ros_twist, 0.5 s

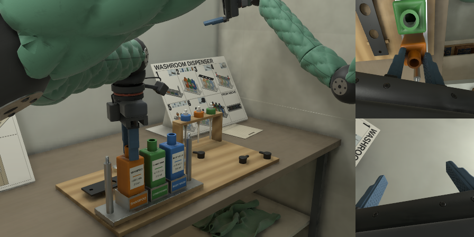R 937 -289 467, 60 76 -25, -18 44 88, 110. L 615 306 153, 0 -1 -100, -94 35 0, 33. Base. Camera 7 753 444, 69 -67 -28, -70 -72 0

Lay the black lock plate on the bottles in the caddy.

right_twist: {linear: {x: 0.000, y: 0.001, z: 0.001}, angular: {x: 0.00, y: 0.00, z: 0.00}}
right_gripper: {position: 0.110}
left_twist: {linear: {x: 0.056, y: -0.039, z: 0.070}, angular: {x: 0.00, y: 0.00, z: 0.13}}
left_gripper: {position: 0.041}
cmd_vel: {linear: {x: 0.000, y: 0.000}, angular: {z: 0.000}}
